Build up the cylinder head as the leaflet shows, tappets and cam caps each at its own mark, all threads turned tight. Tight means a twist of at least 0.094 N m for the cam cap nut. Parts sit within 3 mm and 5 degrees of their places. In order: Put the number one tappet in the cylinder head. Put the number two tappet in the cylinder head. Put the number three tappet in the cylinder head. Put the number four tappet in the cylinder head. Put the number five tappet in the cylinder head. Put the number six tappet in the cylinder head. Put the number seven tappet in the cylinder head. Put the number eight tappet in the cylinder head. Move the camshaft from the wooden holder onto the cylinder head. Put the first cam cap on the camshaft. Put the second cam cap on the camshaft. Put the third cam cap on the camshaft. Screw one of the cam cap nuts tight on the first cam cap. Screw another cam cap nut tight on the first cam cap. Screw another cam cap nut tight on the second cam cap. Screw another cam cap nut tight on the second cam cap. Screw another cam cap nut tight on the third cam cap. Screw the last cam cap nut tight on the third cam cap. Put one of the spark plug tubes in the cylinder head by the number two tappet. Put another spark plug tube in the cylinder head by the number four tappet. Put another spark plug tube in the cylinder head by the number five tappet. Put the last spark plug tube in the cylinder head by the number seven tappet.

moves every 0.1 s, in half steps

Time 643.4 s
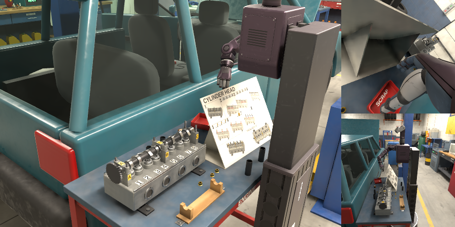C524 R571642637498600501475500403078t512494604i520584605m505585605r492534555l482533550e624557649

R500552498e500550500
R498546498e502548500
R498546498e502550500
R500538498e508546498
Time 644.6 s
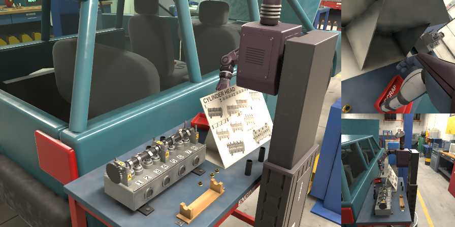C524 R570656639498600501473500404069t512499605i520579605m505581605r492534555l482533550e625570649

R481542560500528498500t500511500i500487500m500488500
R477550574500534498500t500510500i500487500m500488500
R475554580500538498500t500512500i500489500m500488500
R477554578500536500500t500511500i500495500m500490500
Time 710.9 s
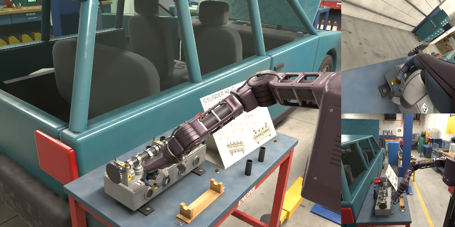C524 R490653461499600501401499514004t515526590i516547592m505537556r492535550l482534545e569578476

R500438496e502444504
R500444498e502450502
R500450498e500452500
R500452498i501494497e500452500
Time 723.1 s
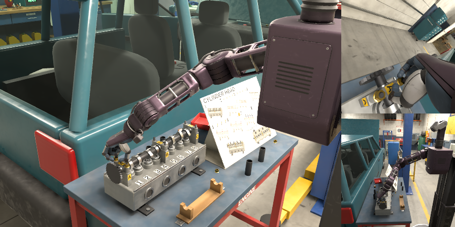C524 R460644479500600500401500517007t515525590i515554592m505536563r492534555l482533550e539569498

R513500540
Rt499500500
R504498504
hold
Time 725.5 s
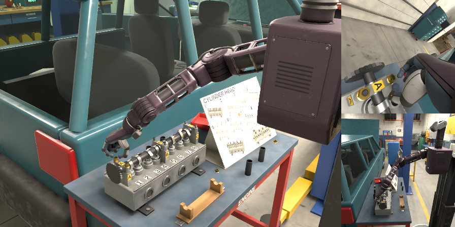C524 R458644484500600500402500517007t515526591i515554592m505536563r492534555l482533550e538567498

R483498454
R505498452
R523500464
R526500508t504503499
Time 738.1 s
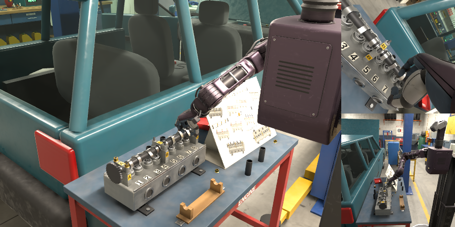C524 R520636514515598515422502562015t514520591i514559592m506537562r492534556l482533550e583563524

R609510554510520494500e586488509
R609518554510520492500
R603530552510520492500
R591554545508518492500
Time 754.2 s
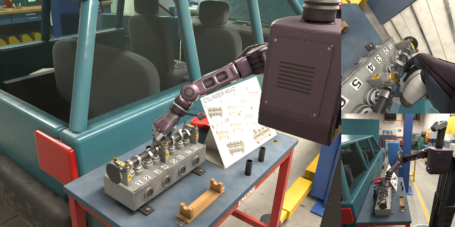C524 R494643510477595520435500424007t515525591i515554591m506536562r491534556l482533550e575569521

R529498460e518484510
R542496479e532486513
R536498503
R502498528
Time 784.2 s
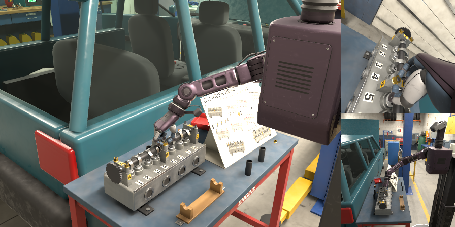C524 R498644508500600500415500448009t514524591i515555592m505536562r492534555l482533550e577575518

hold
R498500496500462500500
R498500494500422500500
R496500492498396500500
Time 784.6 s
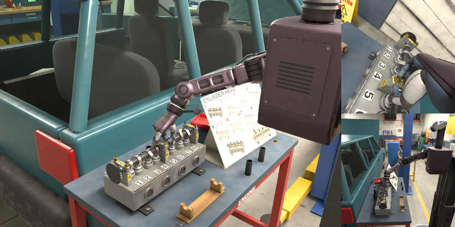C524 R498644508501600500423501437009t514524591i515555592m505536562r492534556l482533550e573576516

R496498492500396500500
R498498494500418500500
R500498496500440500500e430482469
R502498498502456500500
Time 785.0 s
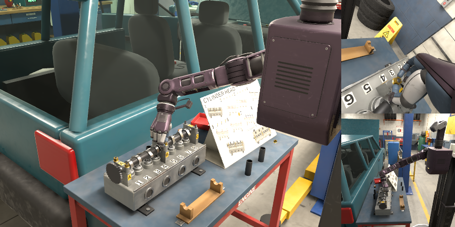C524 R497644507500600499473499404009t514524591i515555592m505536562r492534556l482533550e557575509

R502498498502460500500e444480475
R500500494500460500500e438474469
R498498498502470500500
hold
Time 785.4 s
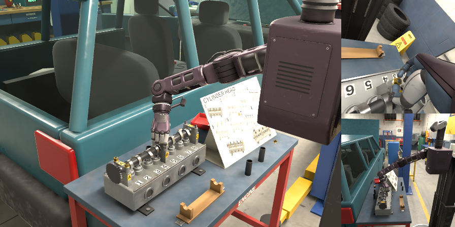C524 R497644507500600500501500400009t514524591i515555592m505536562r492534556l482533550e546571504

hold
hold
hold
hold
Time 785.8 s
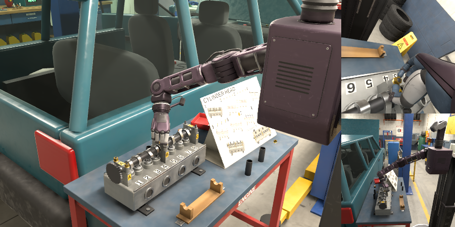C524 R497644507500600500502500400009t514524591i515555592m505536562r492534556l482533550e546571504

hold
hold
R500500496
hold
hold
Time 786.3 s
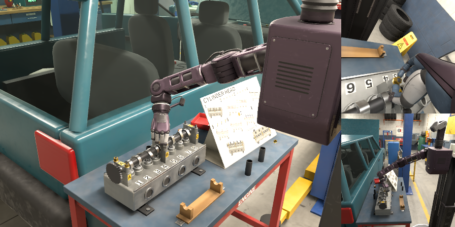C524 R497644507500600500502500400009t514524591i515555592m505536562r492534556l482533550e546571504

R500498496
hold
Rt500504500i500495500
hold
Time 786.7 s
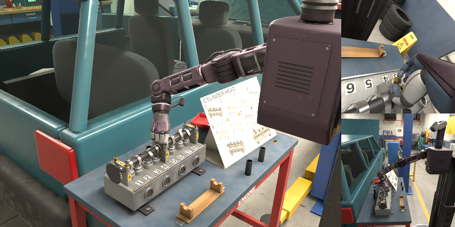C524 R497644507500600500502500400006t514526591i515553592m505536562r492534556l482533550e546571504

Ri501495500
Rt501498500i501494500
R500498496t501505497i501493496r500500499
Rt502515491i503485490m500500498r500500497l500500498
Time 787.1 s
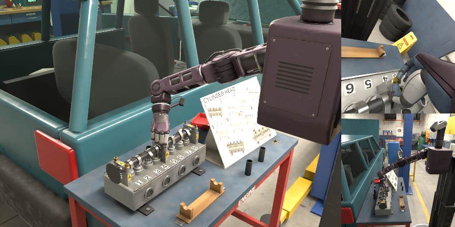C524 R497644507500600500502500400004t515527591i515549592m505536562r492534555l482533550e546571504

R502498498500510500500t503523485i505480483m500500497
R502498498498532500500e535490535
R502498500498554500500t503524484i505478482m500500497r500500498l501500498
R502498500500564500500m500500497r500500498
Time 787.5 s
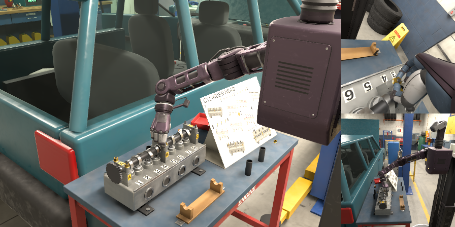C524 R497644507500600499480499402002t513528590i515549592m505536558r492534552l483533547e552570509

R502498498500566500500r500500498l501500498
R500498498500568500500m500500497r500500498l500500498
R500498500500568500500
R500498500500568500500t508523484m500500498r499500498l500500498e552480529
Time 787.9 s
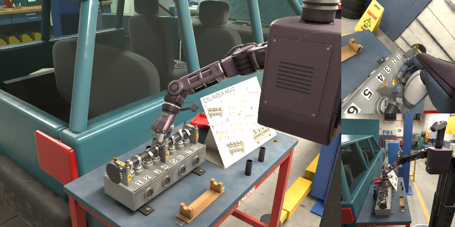C524 R497644507501600499445500417002t509529590i516549592m505536555r492534550l483533545e564568517

R500498500500558502500
R498498500500536502500t511523484m500501498r500501498l500501499
hold
Rt514523483r500501499l500501499
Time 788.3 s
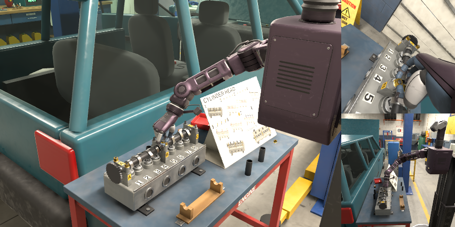C524 R498644507500600499425499434002t506529590i517549592m505537553r492535548l482534543e569565520

hold
Rt512520486i504479484
R498498498t506509496i501490495
R500498496502502500500t500499500i500501500l500500501
Rt500497500i500503500
R502496494t500495500i500506500
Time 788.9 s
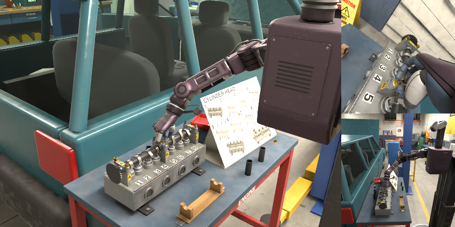C524 R498644507500600500425500434003t506528590i517550592m505537553r492535548l482534544e569565520

R508478492t503490500i499511499m500499504r500499503l501499502
R516458490t506493501i498508499m500500505l501499503
R544454483502494502500t506496500i498504499m500500505l501498503
R576468471504488504500t505500500i498500500m500500505r500501504e568458527
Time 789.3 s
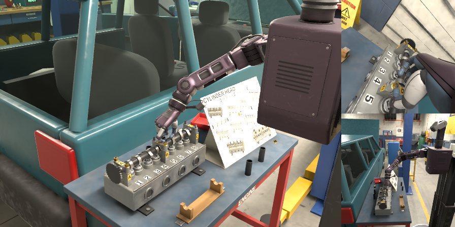C524 R501638505499600500425500434016t511520591i515559592m505537557r492534551l482533546e573560523

R603486464506484506500m500500504l500499502e582462525
R607494462506484506500m500500503r500500503e582472517
R593498464506488504500m500500502
R573500469504490502500t501500500r500500501l500500501
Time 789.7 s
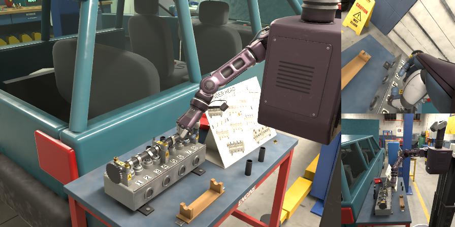C524 R520636500495600504432500427015t513520591i514558592m505537562r492534554l482532548e588554527

R542500481502494502500r500500501
R518500490
Rl500501501
hold
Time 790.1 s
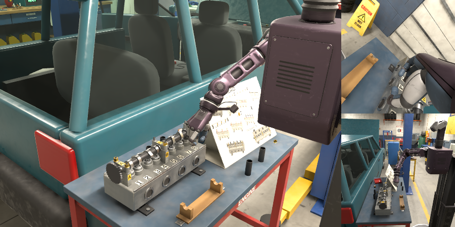C524 R525636497494600505434500425015t514520591i514558592m505537562r492534555l482532549e593553527

hold
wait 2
R500500500
hold
hold
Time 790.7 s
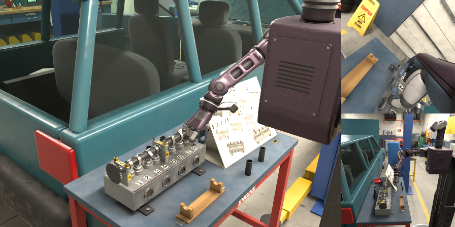C524 R525636498494600505434500425015t514520591i514558592m505537562r492534555l482533550e593553527

hold
B500499501
B503494506
B507485514
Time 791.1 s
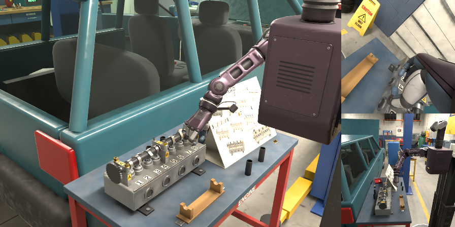C524 R525636498494600505435500424015t514520591i514558592m505537562r492534555l482533550e593553528

B512475523
B516467530
B520460537
B523454544
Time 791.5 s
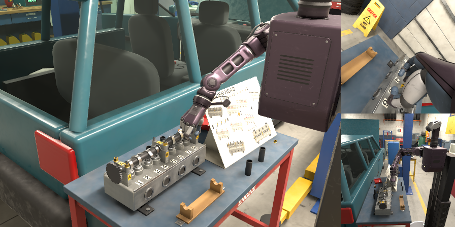C524 R521636508493600504442500419015t514520591i514558592m505537562r492534555l482533550e586553542

B526449549
B528445553
B530441556
B530441556
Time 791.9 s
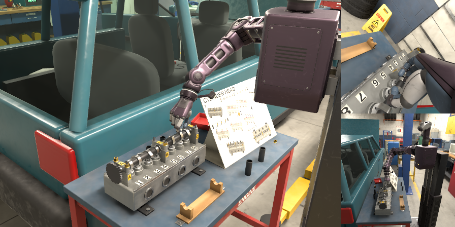C524 R511636523493600503455500411015t514520591i514558592m505537562r492534555l482533550e571553566

B530441557
B529443555
B528446552
B526450547
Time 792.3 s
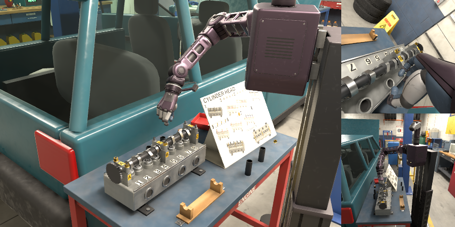C524 R499637537492600502469499405015t514520591i514558592m505537562r492534555l482533550e552553589

B522456542
B518462536
B515469529
B511478521
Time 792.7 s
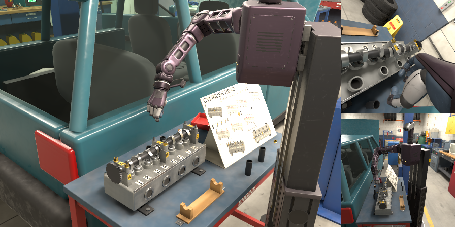C524 R491637544492600501478500402015t514520591i514558592m505537562r492534555l482533550e536553602

B506487512
hold
hold
hold
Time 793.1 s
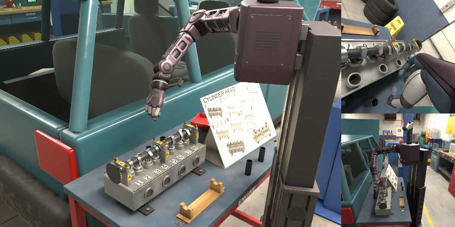C524 R490636545492600501480500402015t514520591i514558592m505537562r492534555l482533550e533553605

hold
hold
R512508520500486508500
R523514540500468518500
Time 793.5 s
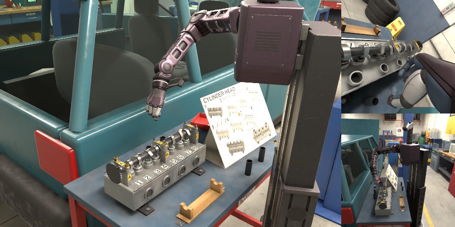C524 R490637547489599501485499401015t514520591i514558592m505537562r492534555l482533550e535554605

R539524563502450528500
R547528577501444532500
R551534587502452528500
R549536591500468520500
